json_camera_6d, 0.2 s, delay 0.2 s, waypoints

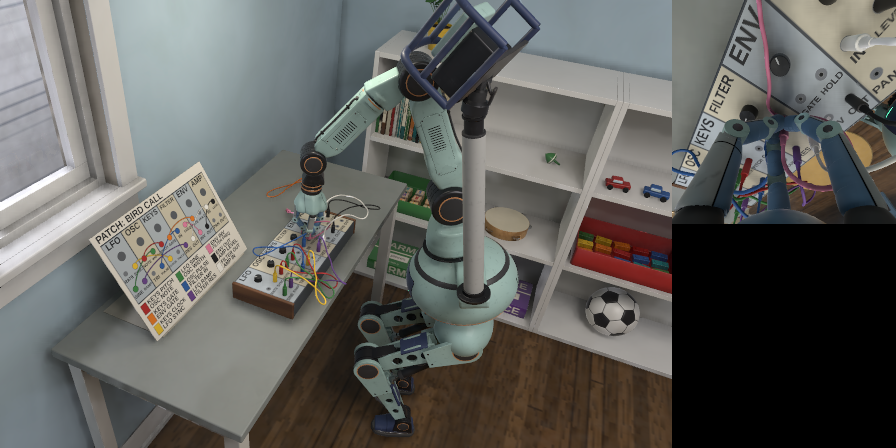R -81 26 1626, -8 81 58, 95 24 -21, 1, tips 0 -6 144, 4 4 143, -9 -10 142. Base. Camera 1787, 7 -81 -58
{"arm": {"position": [-0.081, 0.026, 1.626], "rotation": [0.315, -0.533, 0.786, 0.946, 0.243, -0.214], "gripper": 0.001, "thumb": [0.000, -0.006, 0.144], "index": [0.004, 0.004, 0.143], "middle": [-0.009, -0.010, 0.142]}, "base": [0.000, 0.000, 0.000]}

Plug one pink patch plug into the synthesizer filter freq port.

{"arm": {"position": [-0.080, 0.028, 1.623], "rotation": [0.325, -0.522, 0.788, 0.943, 0.239, -0.231], "gripper": 0.016, "thumb": [0.000, 0.008, 0.135], "index": [-0.014, -0.008, 0.129], "middle": [0.014, -0.011, 0.128]}, "base": [0.000, 0.000, 0.000]}
